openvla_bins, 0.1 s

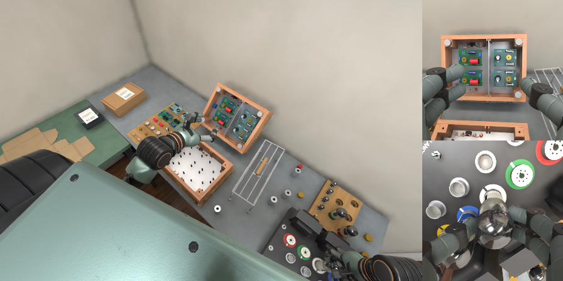R 412 422 576, 0 55 84, -16 -83 54, 30, tips 0 -24 144, 12 23 146, -12 24 146. L -15 -59 630, 57 -39 72, 76 59 -28, 59, tips 0 39 146, 12 -37 147, -12 -37 147. Base. Camera 1681, 0 -56 -83

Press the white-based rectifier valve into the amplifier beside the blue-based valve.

128 130 131 128 128 128 31 128 128 128 128 128 128 128 128 128 128 128 128 128 128 128 120 128 128 128 128 128 128 128 128 128 128 128 128
